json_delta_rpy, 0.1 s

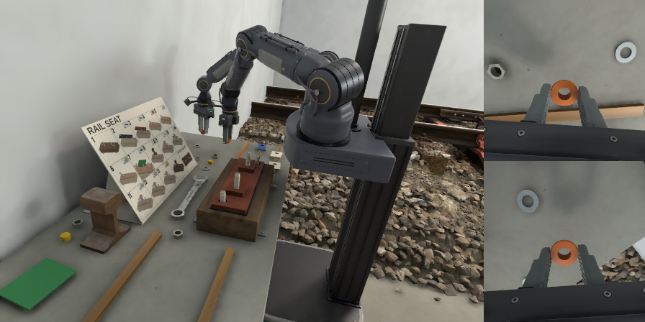R 591 -281 60, 1 0 -100, 81 -59 0, 35. L 447 -210 61, 0 0 -100, -17 -99 0, 35. Base. Camera 139 984 514, 17 -89 -42, -97 -22 8

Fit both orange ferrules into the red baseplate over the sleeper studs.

{"right": {"position": {"x": -16.8, "y": 17.0, "z": 9.3}, "rotation": {"roll": 0.0, "pitch": -0.1, "yaw": 4.9}, "grip": 0.00}, "left": {"position": {"x": -6.2, "y": 25.1, "z": 7.9}, "grip": 0.00}}
